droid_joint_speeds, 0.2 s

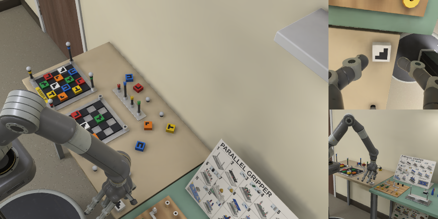R joints 65 30 18 120 -29 40 138, 342 -348 65, -5 1 -100, -100 3 5, 50, tips 0 -38 176, 30 125 157, 0 35 178, -30 125 157. Torso joints 755. Base. Camera 18 -880 1476, 43 43 -79, 75 -66 5

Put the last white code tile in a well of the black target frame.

[-0.03, 0.02, -0.03, -0.02, -0.02, 0.01, 0.03, 0.67, 0.000, 0.000, 0.000, 0.000, 0.000, 0.000, 0.000, 0.000, 0.000, 0.000, 0.000, 0.000, 0.000, 0.000, 0.000, 0.00]
